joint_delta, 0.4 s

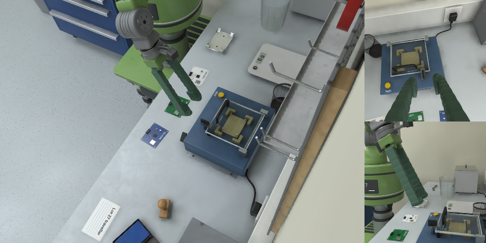R joints -32 37 98 38 37 -87, 566 447 210, 0 44 -90, 100 -1 0, 40. Torso joints 98. Camera 1080 839 1175, -39 -33 -86, -50 86 -10

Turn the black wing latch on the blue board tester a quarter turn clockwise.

R480537486523472485482
